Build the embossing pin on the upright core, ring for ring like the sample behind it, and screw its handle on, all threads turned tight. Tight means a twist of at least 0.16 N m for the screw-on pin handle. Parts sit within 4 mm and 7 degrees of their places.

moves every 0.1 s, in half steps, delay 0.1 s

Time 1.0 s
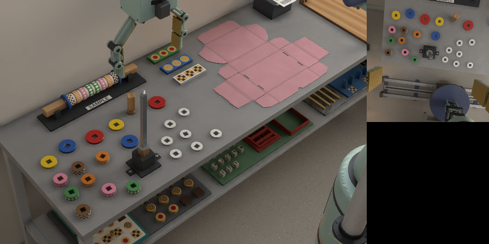C546 R489755554500600500576500565176e587611524

hold
B500504500
B500513500
B500525500
B500537500
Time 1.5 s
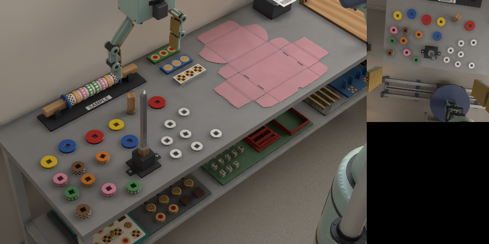C546 R487755552500600500576501565176e586611522

B500547500
B500553500
B499557500
B499559500
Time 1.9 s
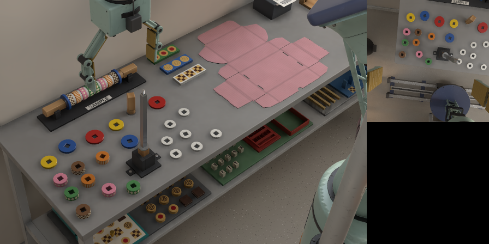C546 R471755538500600500576500565176e572611510

B500558500
B500554500
B500546500
B500537500
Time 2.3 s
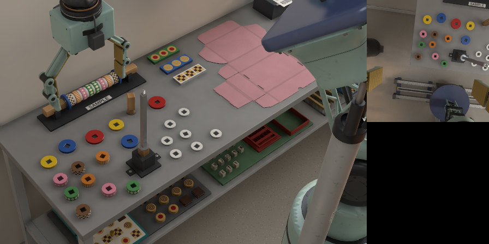C546 R452755521500600500576500565176e552611493

B500526500
B500513500
hold
hold
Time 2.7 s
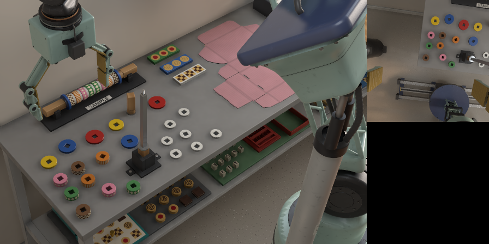C546 R445755515501600501576499565176e543612485

hold
hold
hold
R502510508499500498460
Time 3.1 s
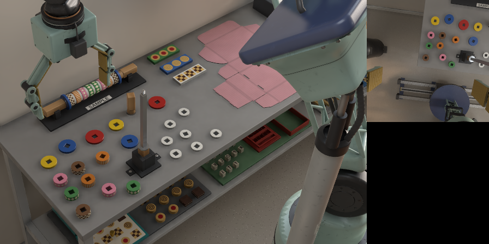C546 R445755515500600500576500565176e543611485

R507526517499500498460
R513548534496500498460
R518564547493500495460
R521578560492500493460
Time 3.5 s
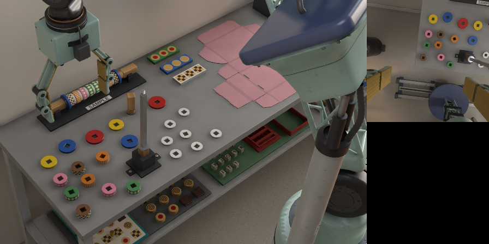C546 R447762520502600498576500565142e540613488

R523586563490500492460
R526586561492500491460
R526588564492500491460
R525588562490500492460
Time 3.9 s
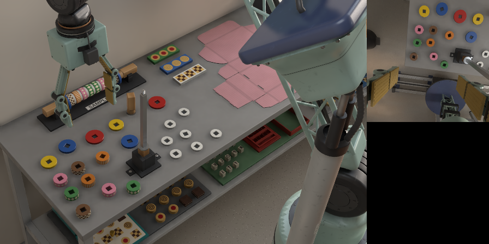C546 R453781534509599490575500566117e529621501

R526588564489500490460
R525588562491500489472
R525588562491500489500
R525586562489500490500
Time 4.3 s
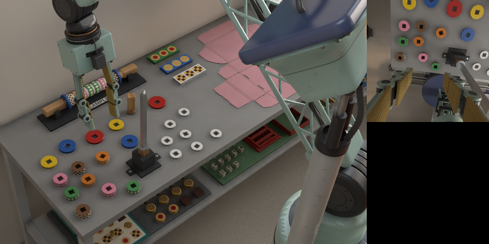C546 R458801548517597480575500566068e517634518

R525586562490500492500
R525586562492500491500
R525586562492500491500
R525590562492500491500
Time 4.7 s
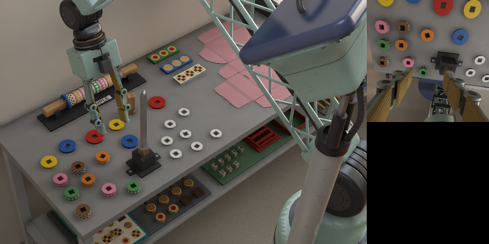C546 R464820561524593471576501565068e507651537

R525588562492500491500
R524586560493500492500
R523582559494500494500
R520570551497498495500
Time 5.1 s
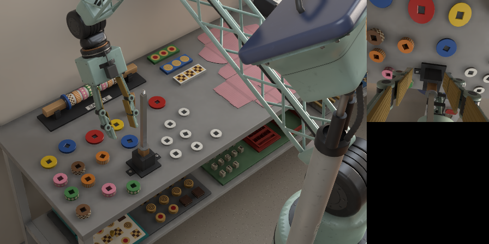C546 R469839575530588463576501565068e501671555

R517556541500498496500
R511538526502500499500
R506522515
R503508505
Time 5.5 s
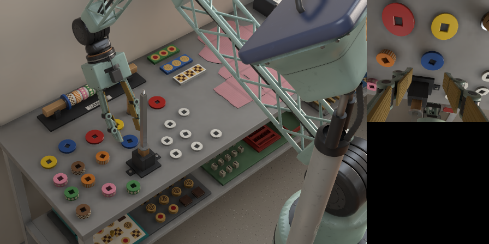C546 R472850583533586461576501565068e499685565

hold
R500500500
hold
hold
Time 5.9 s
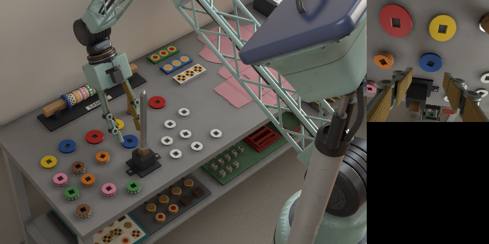C546 R472851584532587462576500565068e499685565

hold
R501508502
R503516501
R503524501
R503526501
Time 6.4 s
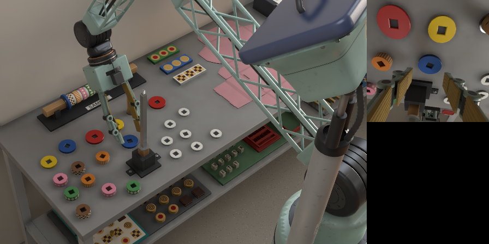C546 R473853584532587462576500565068e498686566

R501524502
R498516501
R497510499
R500508500500500500481
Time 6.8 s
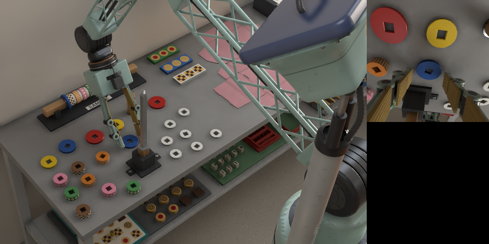C546 R473857584533587462576500565068e497690567

hold
R500502500
hold
R500502500
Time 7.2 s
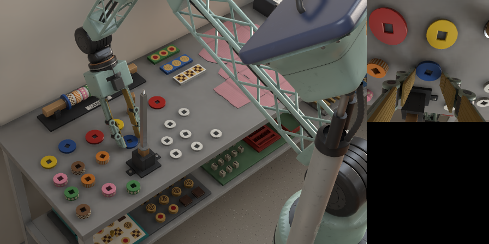C546 R473858584533586462576500565055e497691567

hold
R500502500500500500493
R500502500500500500504
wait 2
R500488500
R500470500
R502440499500498500500
R500416500500494500500
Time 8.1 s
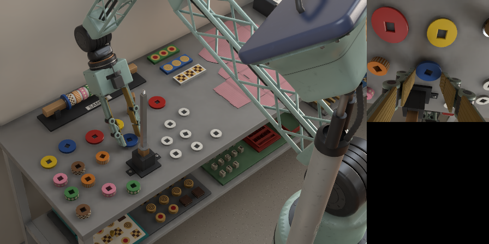C546 R473855584533587462576500565055e498689567

R501396497500492500500
R501390497499490498500
R502390496498488497500
R501390495498488497500
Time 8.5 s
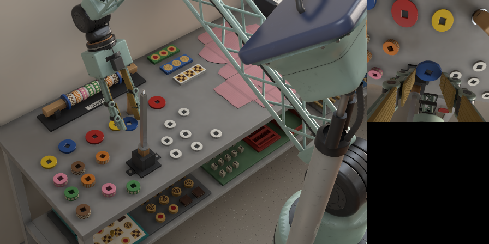C546 R473834583533588465572501569055e503673559

R504390491497486495500
R505388488498486497500
R505390485498486497500
R509390481497486495500
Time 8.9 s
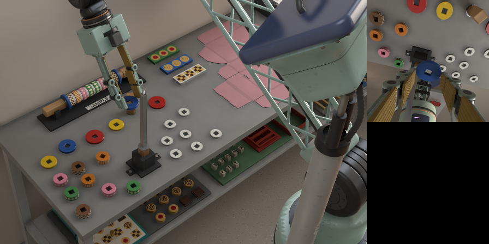C546 R474810582536588469565500576055e509658550

R511394475495488496500
R516398468496488498500
R525406455498488497500
R531422442498490497500
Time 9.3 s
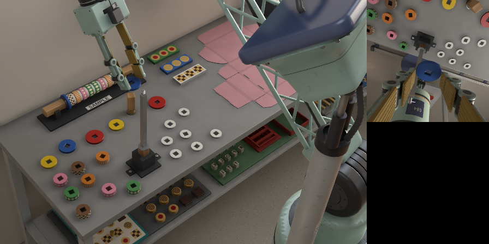C546 R476787576539587472557500582055e517644539

R534454439498494497500
R532482444
R523500461495498496500
R514506476
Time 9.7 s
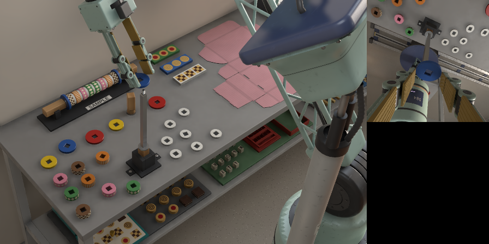C546 R483775564541588475553499585055e525632527

R506506490
hold
R500502500
hold
